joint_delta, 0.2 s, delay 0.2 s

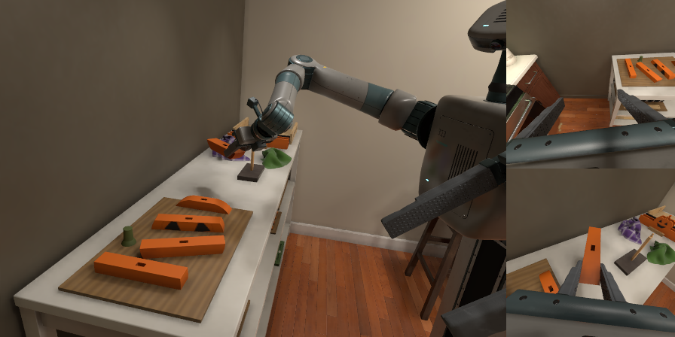R joints 110 34 -116 115 -119 108 133, 652 -320 1042, 44 -66 -60, -83 -55 0, 39. L joints 11 74 39 138 83 -94 -145, 471 458 1183, 78 -9 -62, -10 -100 2, 128. Torso joints 677. Base. Camera 649 695 1356, -6 -94 -34, -100 4 6

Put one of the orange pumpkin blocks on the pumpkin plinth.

R571504422396616507543488 B500500500
